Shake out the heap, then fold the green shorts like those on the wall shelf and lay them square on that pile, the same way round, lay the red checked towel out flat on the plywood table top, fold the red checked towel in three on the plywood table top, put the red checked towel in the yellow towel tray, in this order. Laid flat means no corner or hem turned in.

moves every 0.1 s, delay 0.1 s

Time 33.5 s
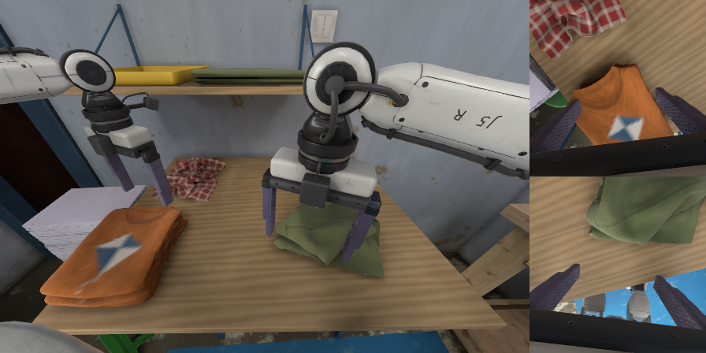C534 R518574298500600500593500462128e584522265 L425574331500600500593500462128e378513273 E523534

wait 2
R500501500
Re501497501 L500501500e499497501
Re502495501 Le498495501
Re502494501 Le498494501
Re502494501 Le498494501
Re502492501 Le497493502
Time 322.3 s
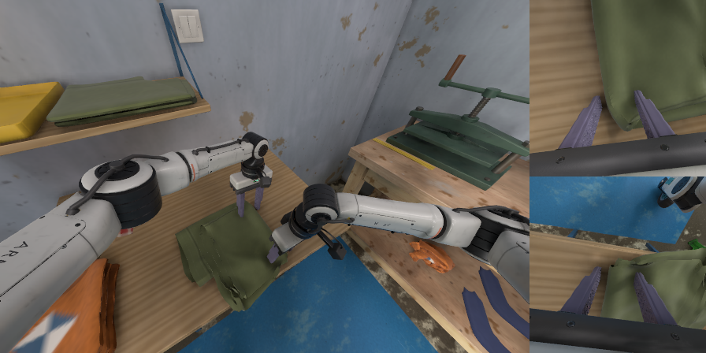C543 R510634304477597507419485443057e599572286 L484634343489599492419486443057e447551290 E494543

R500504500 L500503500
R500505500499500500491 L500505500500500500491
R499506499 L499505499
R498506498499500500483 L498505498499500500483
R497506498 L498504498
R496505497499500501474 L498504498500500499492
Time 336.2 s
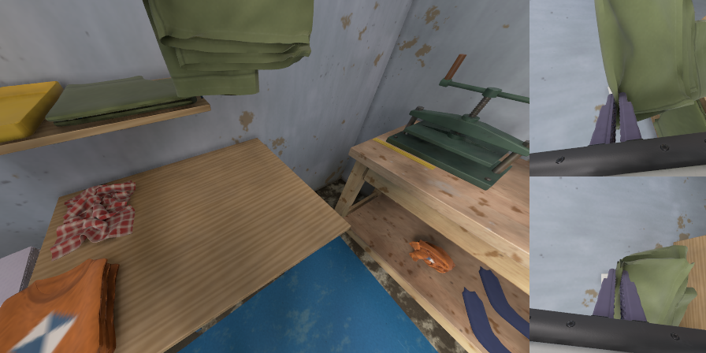C544 R509476349478537590504593463009e588489280 L464475344500537593504593463007e403487257 E494543

hold
hold
hold
hold
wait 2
B501500505
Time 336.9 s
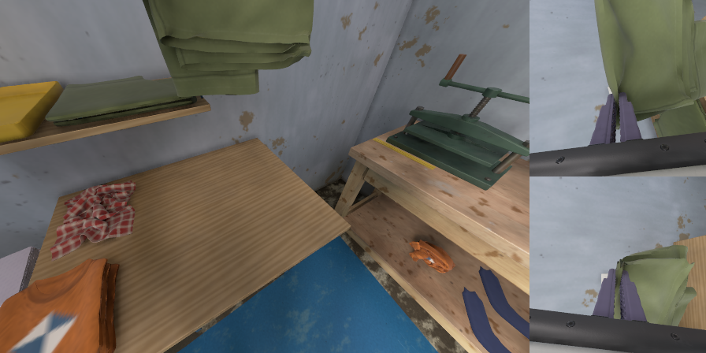C544 R509476349478537590504593463009e588489280 L464475344500537593504593463007e403487257 E494543

B505500518
R499499500 L498500500 B509500534
R497500501 B512501549
B515501560
L498499499 B517501566
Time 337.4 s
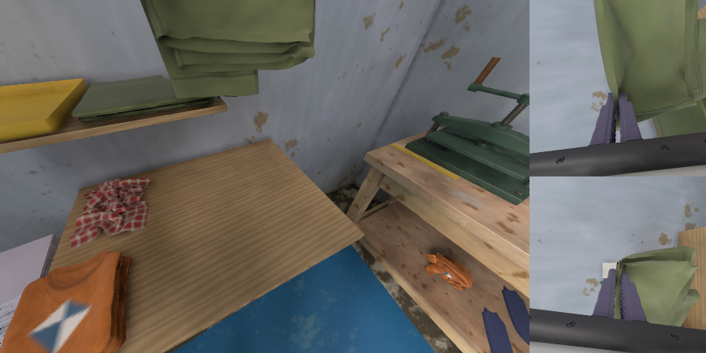C544 R509476349478537590504593463009e588489280 L464476344500537593504593463007e402487257 E494543

B517501569
R500500500 B516501567
B515501561
R500499499 B513501551
B510500539
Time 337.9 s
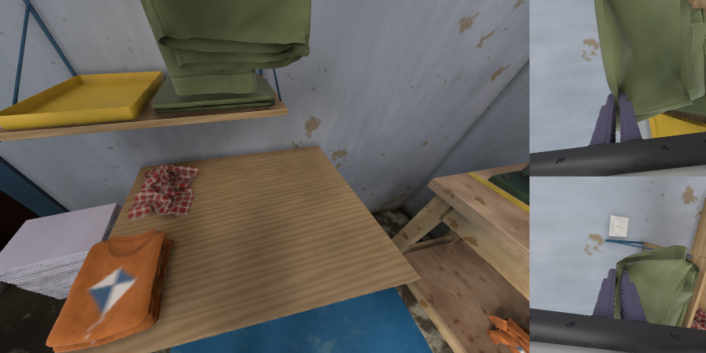C544 R509476349478537590504593463009e588489280 L463475344500537593504593463007e402487257 E494543

R502499499 B506500524
L502499499
R503499498 L503499499
hold
hold
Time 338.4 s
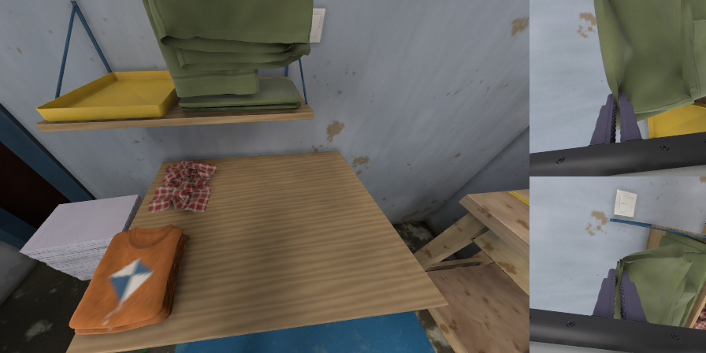C544 R509476349478537590504593463009e588489280 L464475344500537593504593463007e402487258 E494543

R499500501
hold
hold
hold
hold
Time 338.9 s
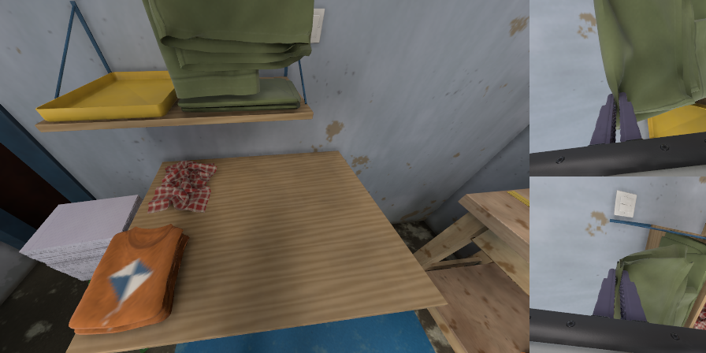C544 R509476349478537590504593463009e588489280 L464476344500537593504593463007e403487258 E494543

hold
hold
hold
hold
hold
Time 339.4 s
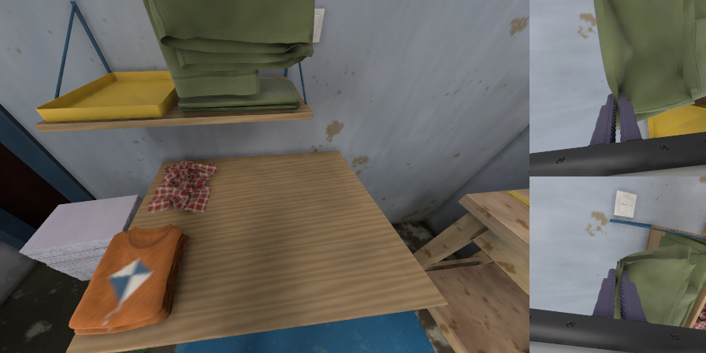C544 R509476349478537590504593463009e588489280 L464475344500537593504593463007e403487258 E494543

hold
hold
hold
hold
hold
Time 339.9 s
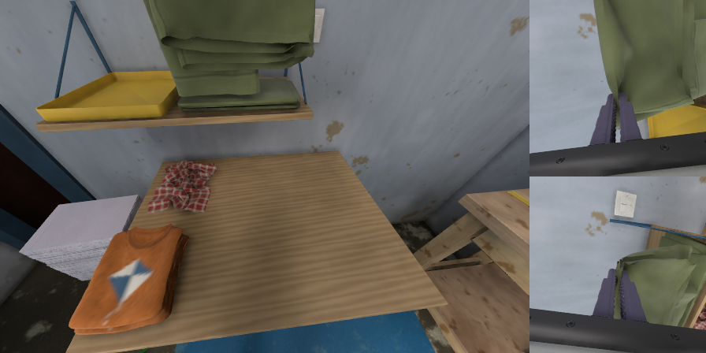C544 R509476349478537590504593463009e588489280 L464475344500537593504593463007e403487258 E494543

hold
hold
hold
hold
hold
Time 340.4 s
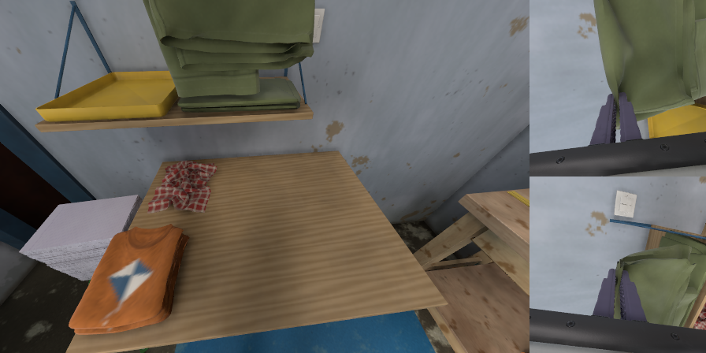C544 R509476349478537590504593463009e588489280 L464475344500537593504593463007e403487258 E494543

hold
hold
hold
hold
hold
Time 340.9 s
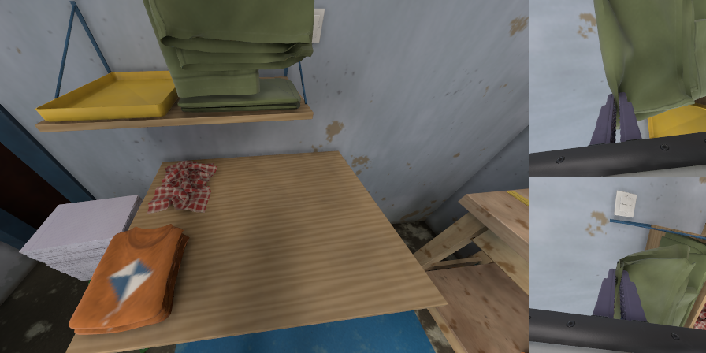C544 R509476349478537590504593463009e588489280 L464475344500537593504593463007e402487258 E494543

hold
hold
hold
R500499503 L500499503
R499498508501500500500 L499499507501500500500
R498498512502499500500 L498498512502499500500
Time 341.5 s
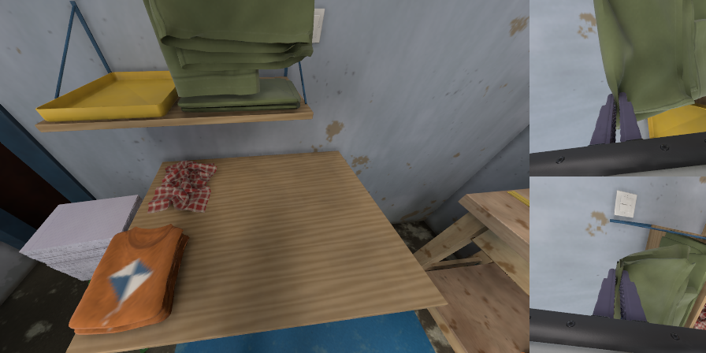C544 R509475350478537590504593463009e588489280 L464475344500537593504593463007e403487258 E494543

R498498515503499500500 L497497515503499500500
R498497519504500500500 L498497517504500500500
R497496521504499500500 L497496520504499500500
R497496522504499500500 L497496521504499500500
R498496523504499501500 L497496522504499500500
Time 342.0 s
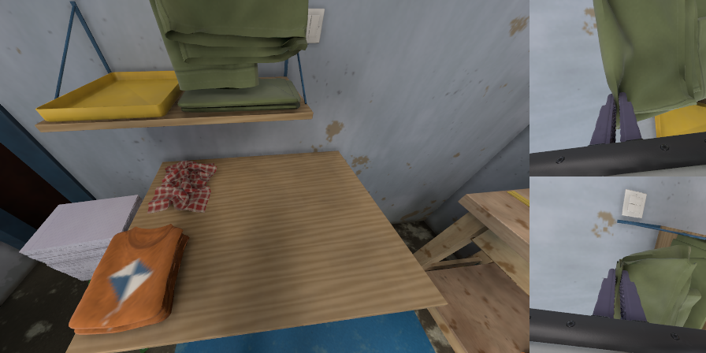C544 R508474359477533592504594467009e586491283 L462474353499532595504595468007e404489261 E494543

R498495523504499501500 L497495522504500501500
R497495523504499500500 L497495521504500501500
R497495522505499500500 L496496521504499500500
R497496522505499501500 L497496522504499500500e506501505
R497498523504500501500 L497497522505500500500
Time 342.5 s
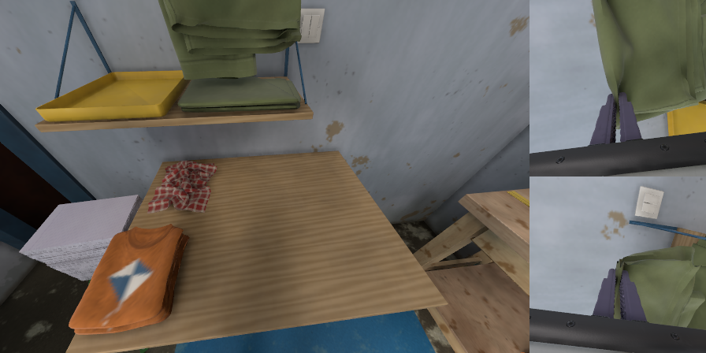C544 R506472371475526593504596474009e583494286 L461472365497527596503596474007e407491265 E494543

R497498523504500500500 L497497522505500500500
R497498523504500500500 L496499523504500500500
R498499523504500501500 L497499523504500501500
R498499523505500501500 L497499523505500501500
R497500523505500500500 L497499523505500500500
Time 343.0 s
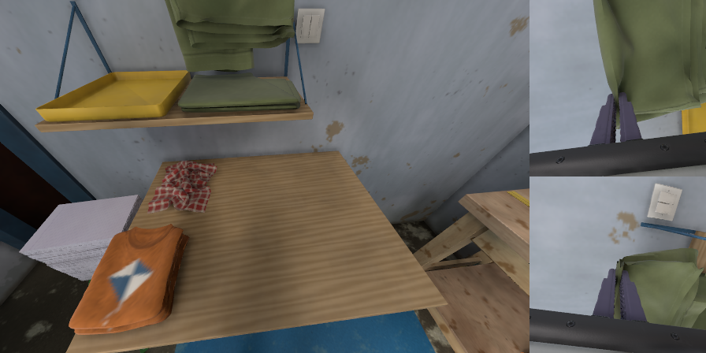C544 R504471384475520595503598480009e578496290 L459471378497520598503598480007e410493269 E494543

R496500522504500500500 L497500522504500500500
R497500522504500501500 L497501522504500500500
R498501523504500501500 L497501522504500500500
R498502523 L497502523503499500500
R497503522503500500500 L497502522503499500500
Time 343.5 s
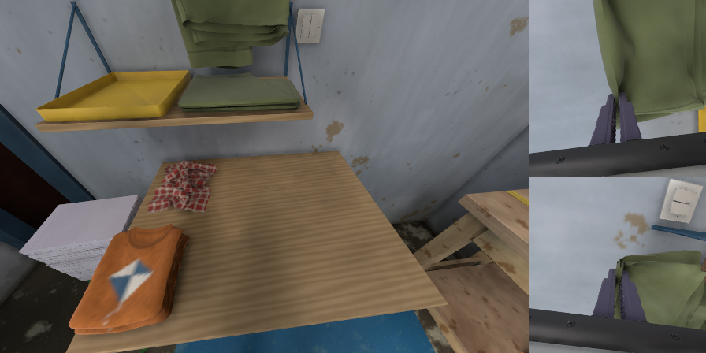C544 R503472397474513596502599487009e572500293 L457472391497514599502599486007e415497274 E494543

R497503520503500500500 L497503521503500501500e510504506
R498503518503500500500 L497502518503500500500
R498502515503500501500 L498501515503500500500
R499501512 L499502512
R499501509 L499501509
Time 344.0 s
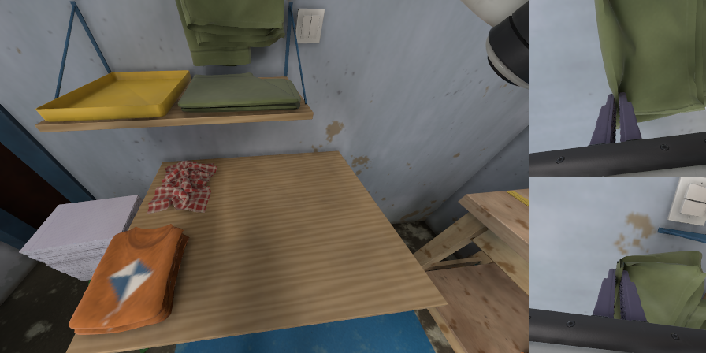C544 R501474408474509596501600491009e565503296 L456474402496510599502600490007e421500278 E494543

hold
R500499500
L500499499501500500500
hold
L499500500501500500500
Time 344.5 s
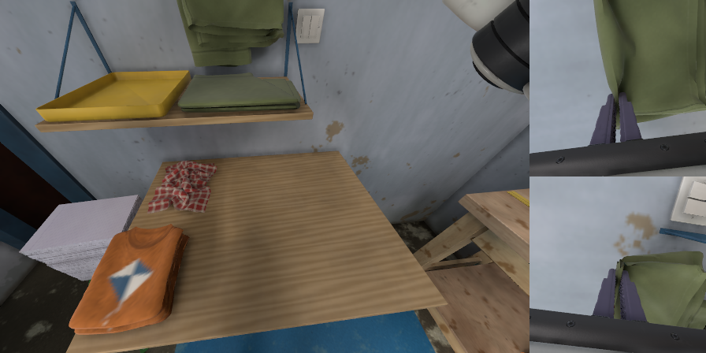C544 R501474410474509596501600491009e563503296 L455474404496509600501600491007e423500279 E494543

hold
L500499500
hold
hold
hold
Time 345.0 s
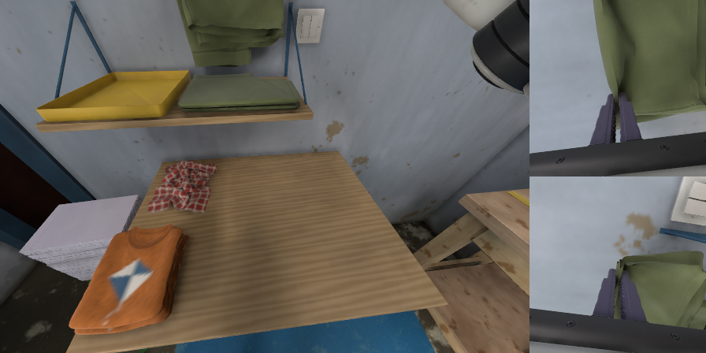C544 R501474410474509596501600491009e563503296 L455474404497509600501600491007e422501279 E494543

hold
hold
hold
hold
hold
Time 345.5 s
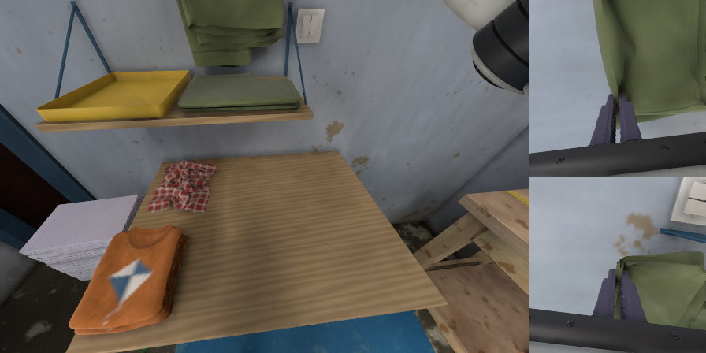C544 R501474410474509596501600491009e563503296 L455474404497509600501600491007e422501279 E494543

hold
hold
hold
hold
hold
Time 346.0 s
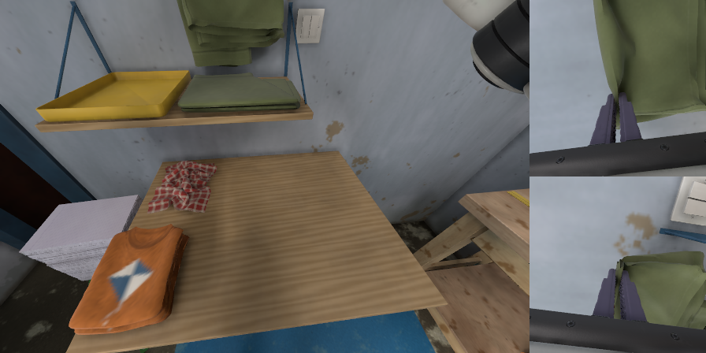C544 R501474410474509596501600491009e563503296 L455474404497509600501600491007e422501279 E494543

hold
hold
hold
hold
R500500500
R500502500 L500502499
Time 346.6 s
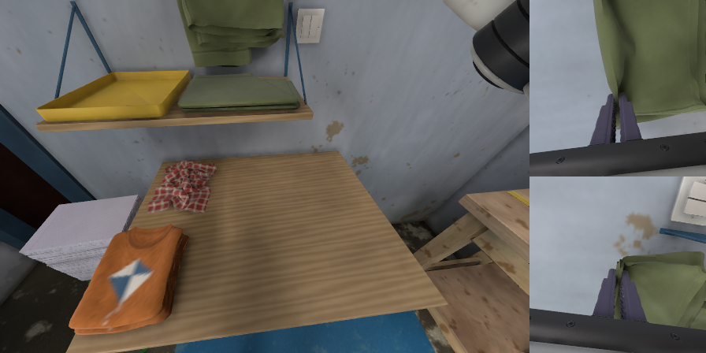C544 R501474410474509596501600491009e563503296 L455474404497509600501600491007e422501279 E494543

R500505500 L500505499
R500508499 L499508499
R500510498 L500510499
R501511497 L500511497
R501511496 L500511496
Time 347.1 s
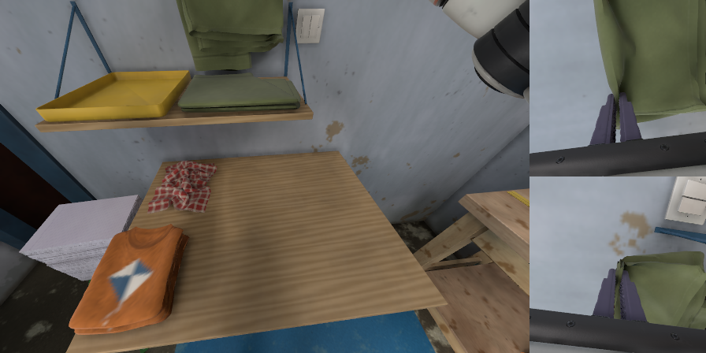C544 R501478410474509596501600491009e565505297 L455478404496509600501600491007e420502279 E494543

R501511494499500499500 L500510494500500500500
R501510492 L501510492499500500500
R502508491499500500500 L501508491498500500500
R502507491498500500500 L501507491
R501505493 L501504492
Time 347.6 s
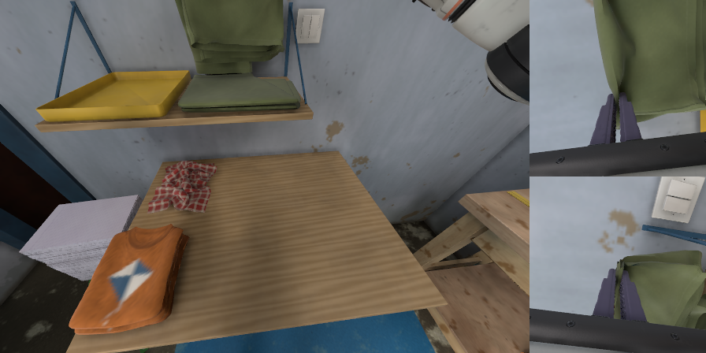C544 R501483407474510596502599490009e571507297 L456484400496510599501599490007e415504278 E494543

R500503494 L500504494499500499500
L500502497
hold
hold
hold
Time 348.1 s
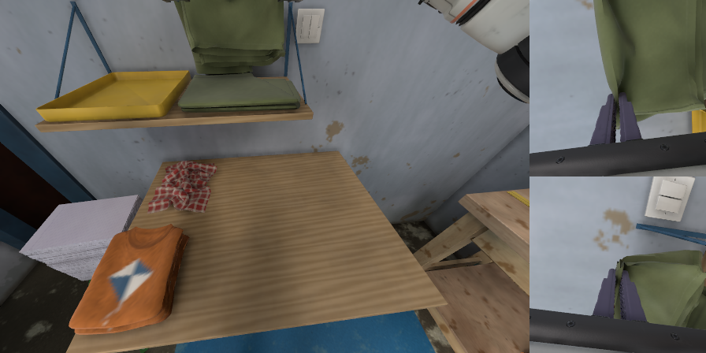C544 R502485404474512596502599488009e573507297 L456485398497512599502599488007e413504277 E494543

R500499499
hold
L500499499
hold
L500499499
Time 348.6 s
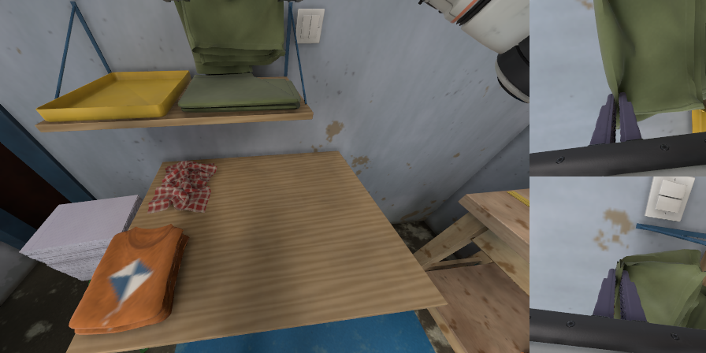C544 R502485404474512596502599488009e573507297 L456485398497512599502599488007e413504277 E494543

hold
hold
hold
hold
hold
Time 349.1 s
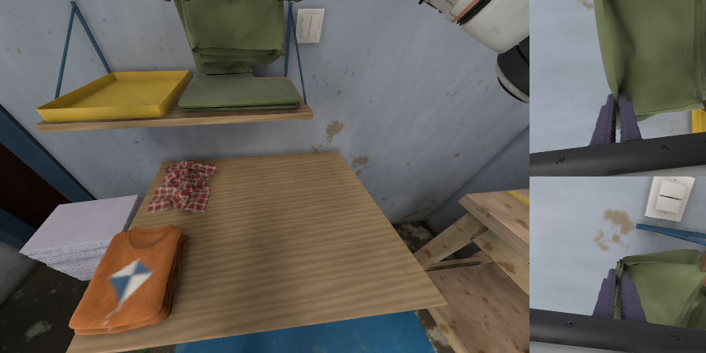C544 R502485404474512596502599488009e573507297 L456485398497512599502599488007e413504277 E494543

hold
hold
hold
R500502500 L500502500
R500504501 L500504500
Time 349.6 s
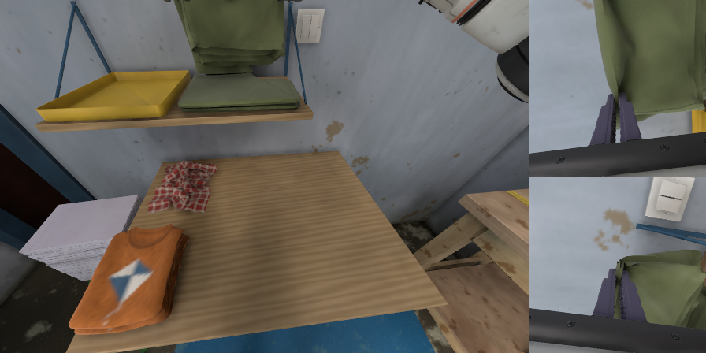C544 R502485404474512596502599488009e573507297 L456485398497512599502599488007e413504277 E494543

R500506502 L499506502
R500507502 L499507503e499500500
R500508504 L499508504
R500508505500500500500 L500507505
R499508507 L499507507
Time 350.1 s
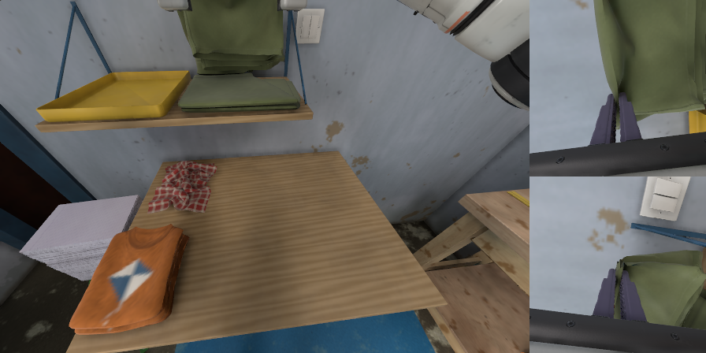C544 R501489406474512596502599488009e574509297 L456489399497512599502599488007e412505277 E494543

R500507508 L499506507
R499505507 L499505507
R499504506 L499504507
R500503506 L499503506
R499503505 L499502504
